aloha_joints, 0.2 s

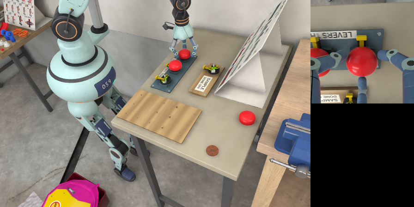R joints -34 29 113 -8 31 -15, 360 256 42, 0 0 -100, 56 83 0, 63, tips 0 -39 146, 34 20 147, -34 20 147. Torso joints 287. Base. Camera 820 -603 744, -44 54 -72, 86 49 -16
[-0.597, 0.514, 1.978, -0.142, 0.550, -0.258, 0.44, 0.000, -0.039, 0.146, 0.034, 0.020, 0.147, -0.034, 0.020, 0.147, 0.287, 0.000, 0.000, 0.000]

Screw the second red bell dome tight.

[-0.597, 0.514, 1.978, -0.142, 0.550, -0.255, 0.40, 0.000, -0.035, 0.146, 0.030, 0.018, 0.147, -0.029, 0.017, 0.147, 0.287, 0.000, 0.000, 0.000]
